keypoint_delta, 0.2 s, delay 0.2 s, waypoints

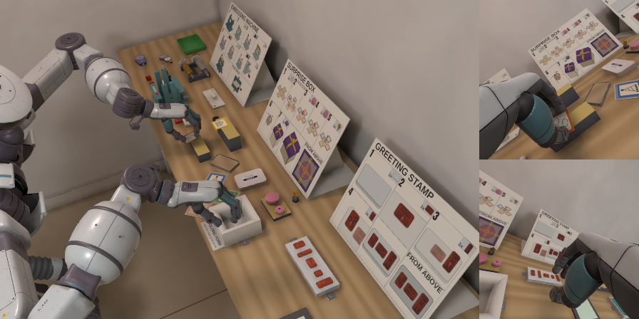R -156 967 925, 42 91 -2, 91 -42 -4, 29, tips 20 28 153, 34 76 155, 9 77 156. L -319 1081 1458, 31 95 8, -92 32 -21, 32, tips 21 -30 153, 33 -81 155, 9 -84 155. Camera 2011, -8 64 76, 99 12 0

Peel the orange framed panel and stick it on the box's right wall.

R501500501504498500495501500t500500500i501501500m500500500 L520479444495497477466512431t500497500i500500500m500501499
